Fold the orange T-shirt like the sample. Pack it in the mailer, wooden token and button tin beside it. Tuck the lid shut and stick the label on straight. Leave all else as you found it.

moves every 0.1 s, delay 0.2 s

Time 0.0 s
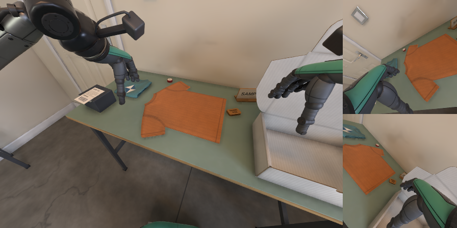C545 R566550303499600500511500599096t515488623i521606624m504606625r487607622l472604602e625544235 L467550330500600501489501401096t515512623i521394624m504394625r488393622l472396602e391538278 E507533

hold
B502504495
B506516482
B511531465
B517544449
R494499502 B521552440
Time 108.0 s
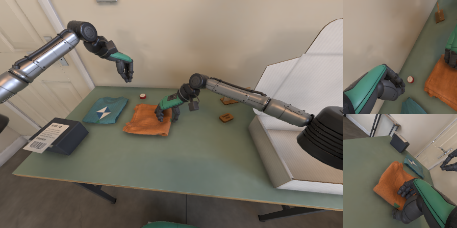C545 R493601342493600502401493510041t515518624i521575625m504575625r487575621l472578610e580551283 L449568376493600501441496419000t515459624i521449626m504450625r487450622l472447609e400542286 E507533

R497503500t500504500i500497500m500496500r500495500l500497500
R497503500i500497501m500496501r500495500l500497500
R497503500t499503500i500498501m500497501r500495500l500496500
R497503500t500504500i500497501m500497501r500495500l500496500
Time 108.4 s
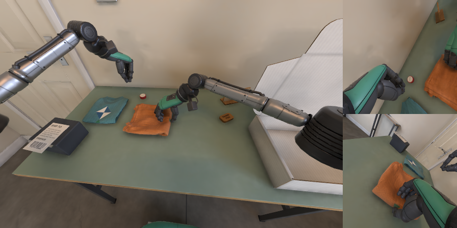C545 R491601342493600502401492510030t515524624i521569624m504569624r487569622l472574610e579551284 L449568376493600501441496419000t515459624i521449626m504450625r487450622l472447609e400542286 E507533

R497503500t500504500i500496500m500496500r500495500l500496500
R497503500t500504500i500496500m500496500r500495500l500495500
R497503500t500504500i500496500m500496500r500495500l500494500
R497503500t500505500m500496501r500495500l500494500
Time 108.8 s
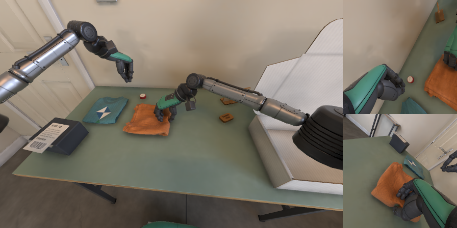C545 R490601343493600502401493510021t515527624i521563625m504564625r487564622l472569610e578551284 L449568376493600501441496419000t515459624i521449626m504450625r487450622l472447609e400542286 E507533

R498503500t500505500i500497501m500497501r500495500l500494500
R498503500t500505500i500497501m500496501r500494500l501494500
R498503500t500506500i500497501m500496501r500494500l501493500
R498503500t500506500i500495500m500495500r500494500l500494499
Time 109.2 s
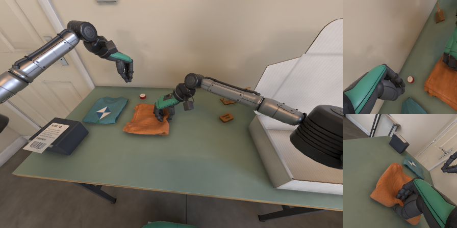C545 R489600343493600501401493510012t515531625i521558625m504559625r487558622l472562610e577551285 L449568376493600501441496419000t515459624i521449626m504450625r487450622l472447609e400542286 E507533

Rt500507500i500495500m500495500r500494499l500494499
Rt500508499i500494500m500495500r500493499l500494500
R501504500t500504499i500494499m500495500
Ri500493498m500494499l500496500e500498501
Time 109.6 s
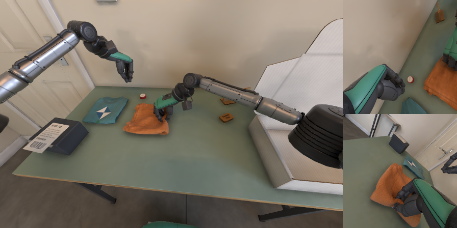C545 R488600343493600501401493510004t515534626i521554626m504554626r487551622l472554609e576551285 L449568376493600501441496419000t515459624i521449626m504450625r487450622l472447609e400542286 E507533

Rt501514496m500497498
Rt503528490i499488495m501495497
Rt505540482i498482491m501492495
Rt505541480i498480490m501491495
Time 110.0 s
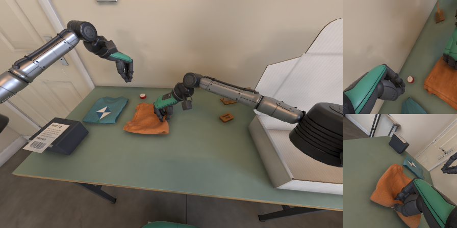C546 R488600343493600502401493510001t515535626i521552626m504551625r487547621l472550609e576550285 L449568376493600501441496419000t515459624i521449626m504450625r487450622l472447609e400542286 E507533

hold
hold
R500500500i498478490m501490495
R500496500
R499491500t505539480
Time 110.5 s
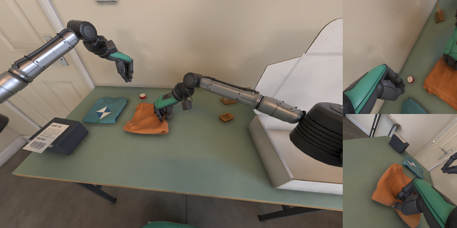C546 R488600343493600501401493510000t515537625i521553626m504551625r487547621l472549609e576550285 L449568376493600501441496419000t515459624i521449626m504450625r487450622l472447609e400542286 E507533

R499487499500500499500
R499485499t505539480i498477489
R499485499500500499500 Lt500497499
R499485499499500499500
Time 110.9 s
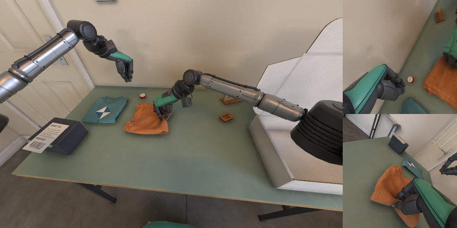C546 R488596342494600501401494510000t515538625i521553626m503551625r487547621l472549609e576547285 L449568376493600501441496419000t515459624i521449626m504450625r487450622l472447609e400541286 E507533

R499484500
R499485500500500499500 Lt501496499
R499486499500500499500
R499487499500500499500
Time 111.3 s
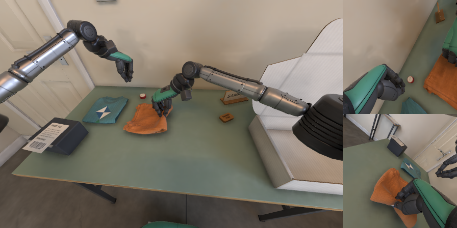C546 R487590342495600500401495510000t515538625i521553626m503551625r487547621l472549609e576544286 L449568376493600501441496419000t515459624i521449625m504450625r487450622l472447609e400541286 E507533

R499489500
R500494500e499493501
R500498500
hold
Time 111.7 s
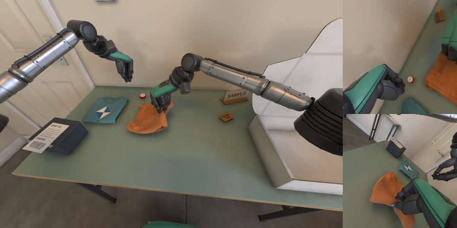C546 R487585342496600500401496510000t515538625i521553626m503551625r487547621l472549609e576542286 L449568376493600501441496419000t515459624i521449626m504450625r487450622l472447609e400542286 E507533

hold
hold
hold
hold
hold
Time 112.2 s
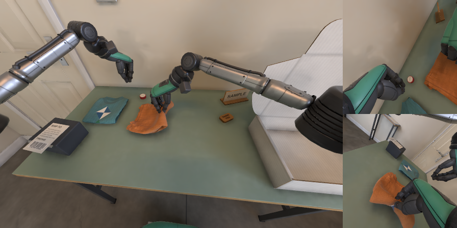C545 R487586342496600501401496510000t515538625i521553626m503551625r487547621l472549609e576542286 L449568376493600501441496419000t515459624i521449626m504450625r487450622l472447609e400542286 E507533

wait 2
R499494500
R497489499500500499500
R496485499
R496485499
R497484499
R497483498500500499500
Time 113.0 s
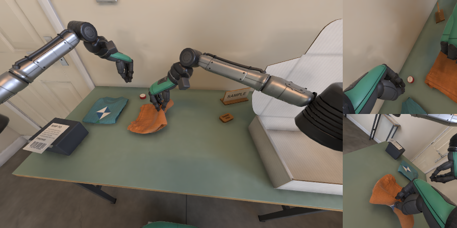C545 R486581342497600501401497510000t515538625i521553626m503551625r487547621l472549609e574539287 L449568376493600501441496419000t515459624i521449626m504450625r487450622l472447609e400542286 E507533

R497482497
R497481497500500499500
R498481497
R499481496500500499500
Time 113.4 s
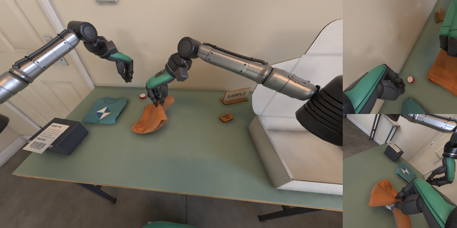C545 R485575341498600501401498510000t515538625i521553626m503551625r487547621l472549609e573536287 L449568376493600501441496419000t515459624i521449626m504450625r487450622l472447609e400542286 E507533

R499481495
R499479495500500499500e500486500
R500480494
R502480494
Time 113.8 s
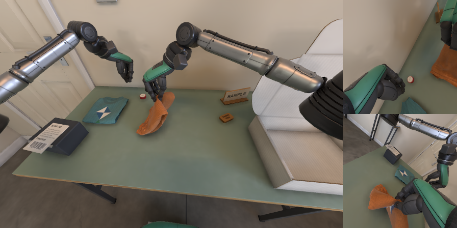C545 R484567340499600501401499510000t515538625i521553626m503551625r487547621l472549609e573532288 L449568376493600501441496419000t515459624i521449626m504450625r487450622l472447609e400542286 E507533

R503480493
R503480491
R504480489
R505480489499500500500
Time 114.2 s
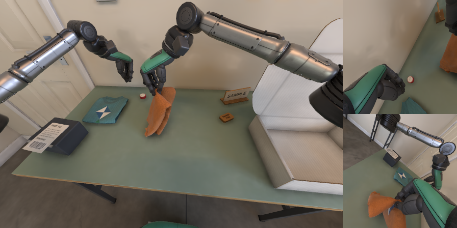C546 R485558337500600501401500510000t515538625i521553626m503551625r487547621l472549609e575528287 L449568376493600501441496419000t515459624i521449626m504450625r487450622l472447609e400542286 E507533

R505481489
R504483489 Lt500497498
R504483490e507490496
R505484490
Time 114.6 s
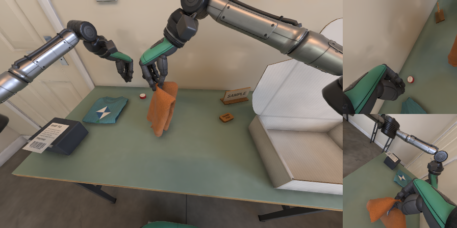C546 R487551332500600500401500510000t515538625i521553626m503551625r487547621l472549609e577525286 L449568376493600501441496419000t515459624i521449626m504450625r487450622l472447609e400542286 E507533

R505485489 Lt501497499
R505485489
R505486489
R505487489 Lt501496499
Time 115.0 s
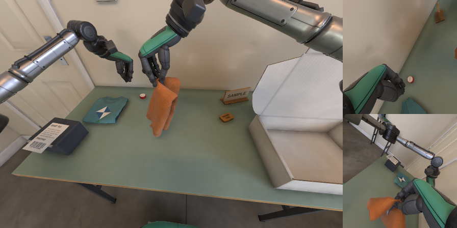C546 R489544328500600500401500510000t515538625i521553626m503551625r487547621l472549609e580521284 L449568376493600501441496419000t515459624i521449625m504451625r487450622l472447609e400542286 E507533

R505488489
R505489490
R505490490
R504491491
